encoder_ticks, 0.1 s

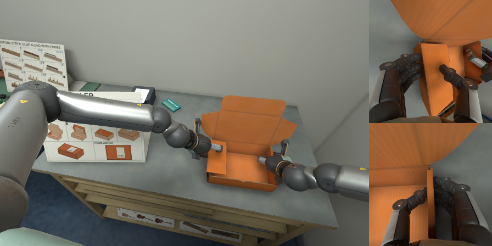R joints 82 51 -122 109 -11 -46 -155, 606 -224 35, 71 7 -70, 10 -100 0, 4, tips 0 -9 142, 23 13 147, 0 13 146, -23 12 146. L joints 80 37 -106 109 -30 -25 -126, 561 10 79, 42 -48 -77, -14 -87 47, 38, tips 0 28 144, 23 -29 146, 0 -28 146, -23 -27 146. Torso joints 808. Base. Camera 132 19 685, 66 16 -73, 24 -97 0
2975,2629,655,3293,1918,1525,283,4,0,-9,142,23,13,147,0,13,146,-23,12,146,2953,2472,843,3283,1705,1761,611,38,0,28,144,23,-29,146,0,-28,146,-23,-27,146,808,0,0,2048

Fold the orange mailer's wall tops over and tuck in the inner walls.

2967,2627,639,3291,1970,1518,249,0,0,11,131,23,-3,140,0,1,142,-23,2,142,2958,2404,831,3288,1646,1616,663,37,0,28,145,23,-27,146,0,-27,146,-23,-26,146,808,0,0,2048
